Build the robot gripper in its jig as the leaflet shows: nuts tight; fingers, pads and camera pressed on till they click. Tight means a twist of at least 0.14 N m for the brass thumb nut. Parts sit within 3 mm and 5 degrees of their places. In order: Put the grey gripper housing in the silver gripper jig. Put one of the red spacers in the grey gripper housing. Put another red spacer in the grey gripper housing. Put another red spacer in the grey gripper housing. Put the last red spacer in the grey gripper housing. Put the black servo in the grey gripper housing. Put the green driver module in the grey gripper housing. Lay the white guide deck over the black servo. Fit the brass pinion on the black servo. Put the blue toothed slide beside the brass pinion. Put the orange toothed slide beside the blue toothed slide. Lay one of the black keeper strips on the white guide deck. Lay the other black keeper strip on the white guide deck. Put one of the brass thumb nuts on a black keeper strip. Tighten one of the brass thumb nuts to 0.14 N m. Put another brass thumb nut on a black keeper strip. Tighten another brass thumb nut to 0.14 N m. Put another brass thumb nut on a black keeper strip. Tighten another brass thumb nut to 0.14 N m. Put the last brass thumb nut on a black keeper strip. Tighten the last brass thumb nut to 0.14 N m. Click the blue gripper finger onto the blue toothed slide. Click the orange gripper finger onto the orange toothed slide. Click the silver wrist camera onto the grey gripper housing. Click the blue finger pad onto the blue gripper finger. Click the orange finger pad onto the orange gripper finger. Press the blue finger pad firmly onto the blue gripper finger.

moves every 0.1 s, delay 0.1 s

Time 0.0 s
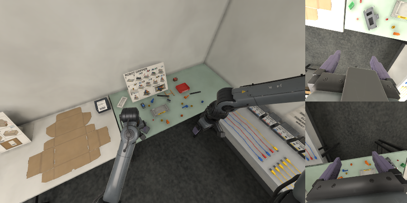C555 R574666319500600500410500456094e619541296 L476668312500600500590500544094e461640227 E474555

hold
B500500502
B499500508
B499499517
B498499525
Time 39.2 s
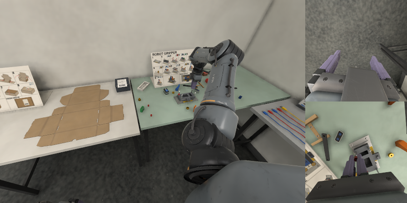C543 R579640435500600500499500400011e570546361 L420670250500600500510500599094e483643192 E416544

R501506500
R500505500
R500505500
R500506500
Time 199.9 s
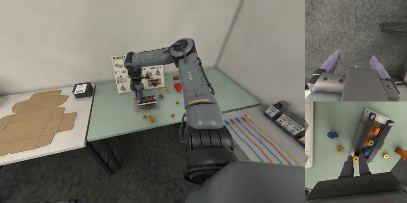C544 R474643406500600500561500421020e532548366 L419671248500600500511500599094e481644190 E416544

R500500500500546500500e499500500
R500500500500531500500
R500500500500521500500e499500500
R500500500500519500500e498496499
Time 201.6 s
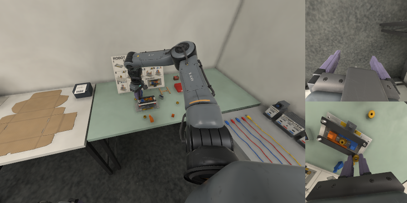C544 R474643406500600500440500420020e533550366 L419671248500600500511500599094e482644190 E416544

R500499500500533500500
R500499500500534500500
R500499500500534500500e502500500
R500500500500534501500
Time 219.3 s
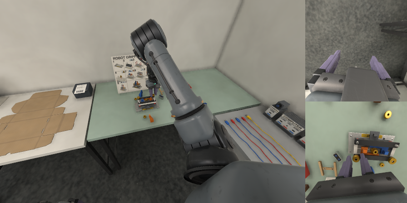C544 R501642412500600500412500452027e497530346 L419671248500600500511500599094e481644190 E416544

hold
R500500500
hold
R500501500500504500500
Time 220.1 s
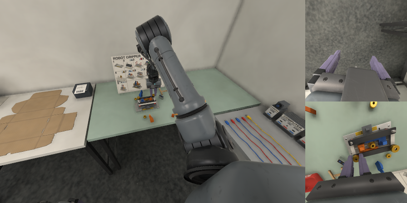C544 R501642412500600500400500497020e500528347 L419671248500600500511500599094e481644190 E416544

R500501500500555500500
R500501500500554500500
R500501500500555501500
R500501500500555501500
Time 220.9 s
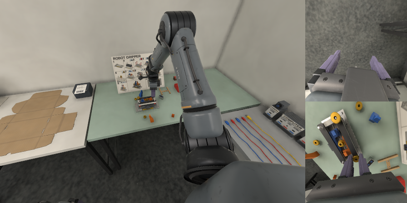C544 R501643412500600500510500600020e518523351 L419672248500600500511500599094e482644190 E416544

R501501500500555500500
R501501500500555500500
R501501500500555500500
R501501500500554500500e517506506
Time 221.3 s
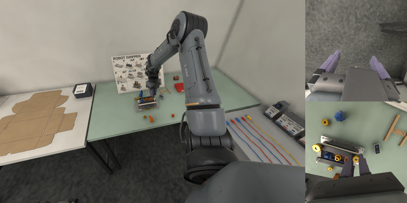C544 R501643412500600500581500558020e528525354 L419672248500600500511500599094e482644190 E416544

R501501500500554500500
R501501500500555500500
R501501500500555500500
R501501500500555500500
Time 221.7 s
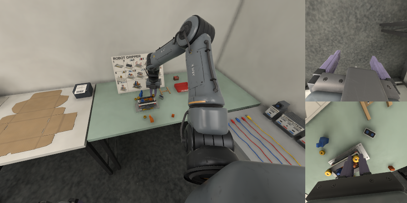C544 R501643412500600500597500477020e536529357 L419672248500600500511500599094e482644190 E416544

R501501500500555500500
R501501500500555500500e513512505
R501501500500554500500
R500501500500554500500
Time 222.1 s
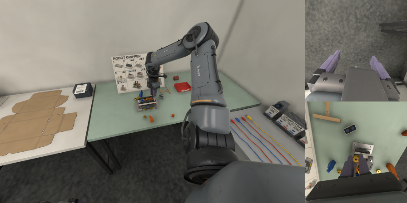C544 R501643412500600500547500412020e543534359 L419672248500600500511500599094e482644190 E416544

R500501500500555500500
R500501500500555500500
R500501500500555500500
R500501500500555501500
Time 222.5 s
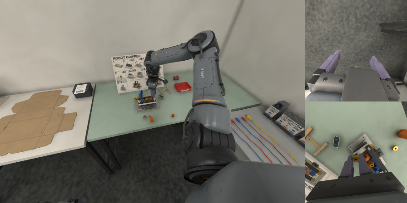C544 R501642412500600500465500406020e548540362 L419671248500600500511500599094e481644190 E416544

R500501500500555501500e508511503
R500501500500554500500
R500501500500554500500
R500501500500551500500
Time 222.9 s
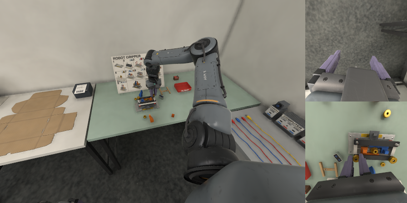C544 R501642412500600500407500464020e551546363 L419671248500600500511500599094e481644190 E416544

R500501500500532500500
hold
hold
hold
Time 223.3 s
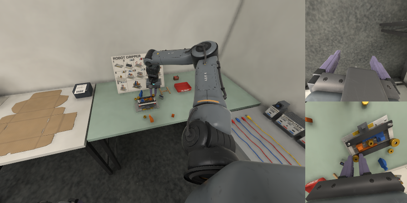C544 R501643412500600500400500503020e553549364 L419671248500600500511500599094e481644190 E416544

R500501500500500500510
R500501500500500500507
hold
hold
hold
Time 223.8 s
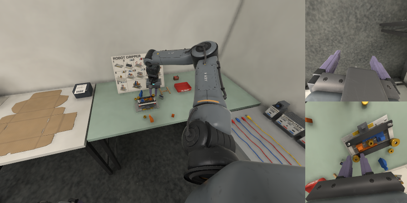C544 R501643412500600500400500503029e553550364 L419671248500600500511500599094e481644190 E416544

hold
R500499500500487500500
R500498500500464500500
R501498500500450500500
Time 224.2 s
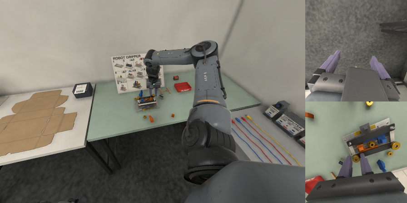C544 R501643412500600500401500487027e553549364 L419671248500600500511500599094e481644190 E416544

R501499501500446500500
R500500500500445500500e492485496
R500500500500445500500
R500500500500445500500
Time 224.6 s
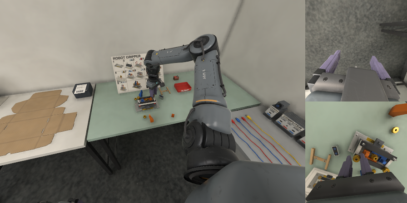C544 R501642412500600500444500417027e550543363 L419671248500600500511500599094e481644190 E416544

R500500500500445500500
R500500500500445500500
R500499501500446500500e487484494
R500499501500446500500
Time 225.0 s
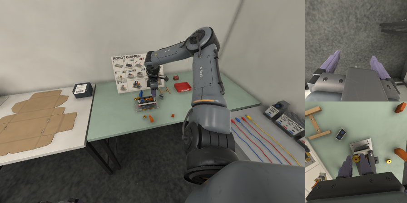C544 R501642412500600500525500403027e546538361 L419671248500600500511500599094e481644190 E416544

R500500500500445500500
R500500500500445501500
R500500500500446501500
R500500500500446500500e482487492
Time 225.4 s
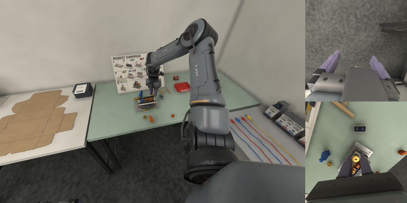C544 R501642412500600500589500455027e540531358 L419672248500600500511500599094e482644190 E416544

R500500500500445500500
R499500500500445500500
R499500500500446500500
R500500500501446500500
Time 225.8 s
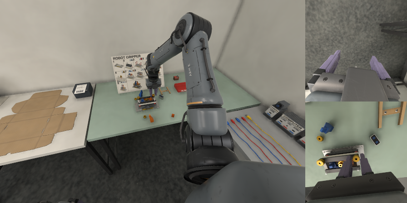C544 R501642412500600500593500538027e532526355 L419671248500600500511500599094e481644190 E416544

R500499500500445501500
R500500500500445501500
R500500500500446500500
R500500500500446500500
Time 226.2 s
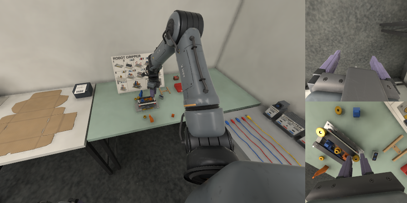C544 R501642412500600500533500594027e524524352 L419671248500600500511500599094e481644190 E416544

R500500500500446500500e477499494
R500500500500445500500
R500500500500445500500
R500500500500446500500
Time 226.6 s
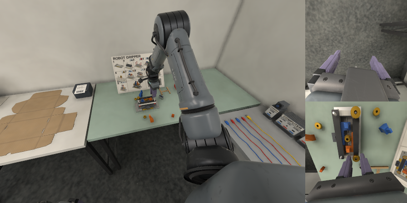C544 R501643412500600500451500587027e514523349 L419672248500600500511500599094e482644190 E416544

R501500500500446500500
R500500500500445500500
R500500500500445500500
R500500500500446500500
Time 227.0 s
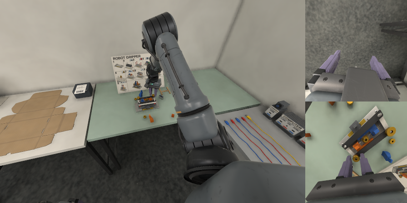C544 R501643412500600500402500520027e505525347 L419672248500600500511500599094e482644190 E416544

R500501500499446500500
R501501500499458500500e484512499
R500501500500480500500
hold
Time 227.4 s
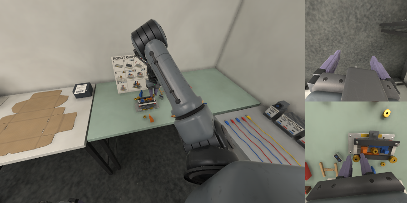C544 R501643412500600500412500453027e497530346 L419672248500600500511500599094e482644190 E416544

hold
hold
R500500500500501500473
hold
hold
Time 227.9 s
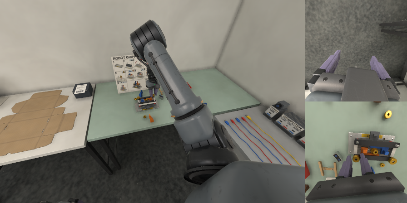C544 R501643412500600500412500453027e496530346 L419672248500600500511500599094e481644190 E416544

hold
hold
hold
R500499500500512500500
R500499500500535500500
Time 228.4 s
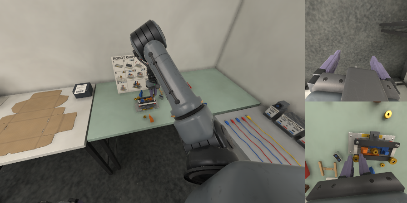C544 R501643412500600500412500453020e496530346 L419672248500600500511500599094e482644190 E416544

R500499500500550500500
R500499500500554500500
R500499500500555501500
R500500500500555501500
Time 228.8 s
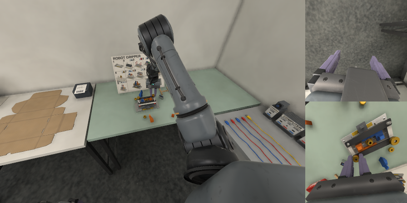C544 R501643412500600500402500518020e503526347 L419672248500600500511500599094e482644190 E416544

R500500501500555500500
R500500501500555500500
R500499500500554500500
R501500500500554500500
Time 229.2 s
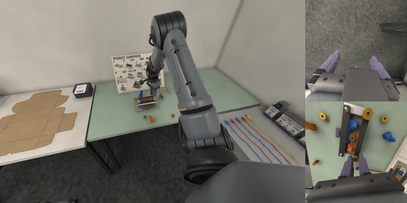C544 R501643412500600500449500586020e513524349 L419672248500600500511500599094e482644190 E416544

R501500501500555500500
R501500501500555500500e518501505
R501500500501555500500
R501500500500555500500
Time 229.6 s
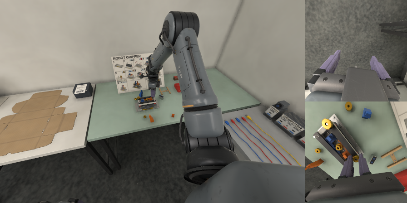C544 R501643412500600500531500595020e522524352 L419672248500600500511500599094e482644190 E416544

R501500500500554500500
R501500500500554500500
R501500500500555500500
R501500500500555500500
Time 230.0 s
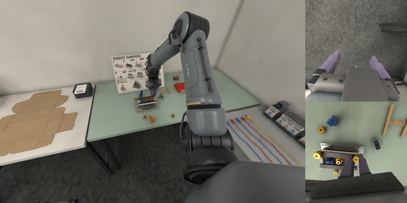C544 R501643412500600500592500540020e531526355 L419672248500600500511500599094e482644190 E416544

R501500500500555500500
R501500500500555500500e514510506
R501500500500554500500
R501500500500554500500
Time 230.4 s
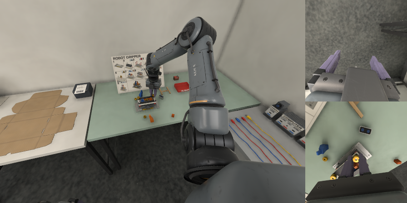C544 R501643412500600500590500457020e538530358 L419672248500600500511500599094e482644190 E416544

R501500500500555500500
R500500500500555500500
R500500500500555500500
R500500500500555501500
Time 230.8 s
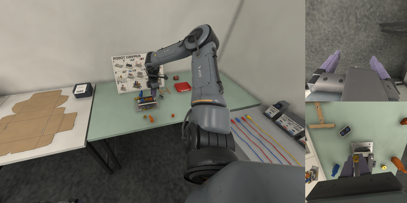C544 R501643412500600500527500404020e545537361 L419671248500600500511500599094e482644190 E416544

R500500500500555501500e510512504
R500500500500554500500
R500500500500554500500
R500500500500555500500
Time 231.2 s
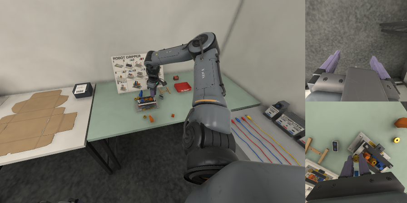C544 R501643412500600500446500416020e549543363 L419672248500600500511500599094e481644190 E416544

R500500501500547500500
R500500500500498500500
hold
hold
